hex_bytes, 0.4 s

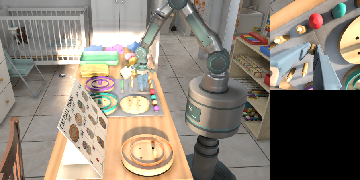R 50 778 1493, 0 100 0, -61 0 -79, 16. Base. Camera 823, 0 47 88, 100 -1 0

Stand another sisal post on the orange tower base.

88C8D166B800800800DF8800800800
